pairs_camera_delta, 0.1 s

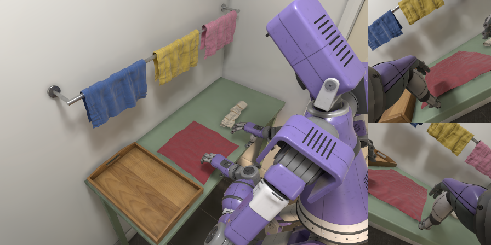R 277 79 1247, -40 49 78, -68 -73 11, 80, tips 15 -1 124, 21 94 125, 4 94 125, -13 94 122. L 133 197 1124, -29 39 87, 67 73 -11, 85, tips 15 3 125, 22 -97 125, 4 -96 125, -12 -97 122. Base. Camera 972, -2 -74 -68

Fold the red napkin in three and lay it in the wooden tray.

R: position x=-3 y=+16 z=+0 rotation rx=+0.7 ry=-0.5 rz=+0.6 grip=+1 thumb thumb_x=+0 thumb_y=+0 thumb_z=+0 index index_x=+0 index_y=+0 index_z=+0 middle middle_x=+0 middle_y=+0 middle_z=+0 ring ring_x=+0 ring_y=+0 ring_z=+0 | L: position x=-7 y=+19 z=-3 rotation rx=+1.0 ry=-0.5 rz=+0.5 thumb thumb_x=+0 thumb_y=+0 thumb_z=+0 index index_x=+0 index_y=+0 index_z=+0 middle middle_x=+0 middle_y=+0 middle_z=+0 ring ring_x=+0 ring_y=+0 ring_z=+0 | base forward=+0 left=+0 turn_left=+0.0
